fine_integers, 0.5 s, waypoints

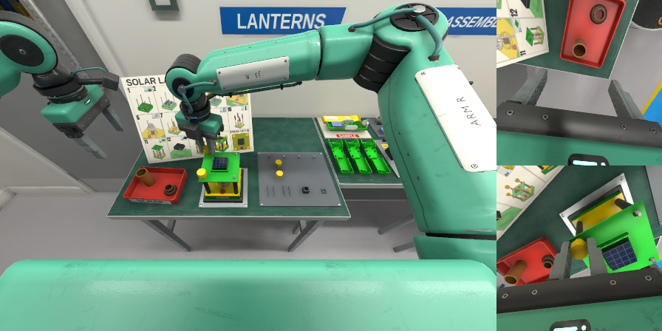R 478 128 148, 0 1 -100, -36 -93 -1, 23. L 446 361 217, 1 0 -100, -100 -1 -1, 90. Base. Head 0 52. Camera 130 2 514, 61 0 -79, 0 -100 0
47816,12769,14793,-30815,5668,58,2321,44629,36140,21657,-22276,22041,-91,8990,0,0,0,11,9055

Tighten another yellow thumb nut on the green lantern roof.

47812,12773,14811,-22137,22178,-18,0,44615,36158,21623,-22279,22041,-90,8990,2,-2,-4,20,9053
